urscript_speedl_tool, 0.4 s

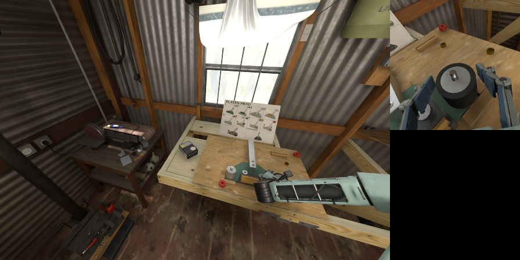R 446 604 403, 68 52 52, 61 0 -79, 88. Base. Camera 689, 0 58 81, 100 0 0

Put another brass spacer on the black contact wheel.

speedl(in_tool([0.081, 0.027, -0.024, -0.01, -0.01, 0.02]), a=5)
rq_move(92)
set_base([0.000, 0.000, 0.000])
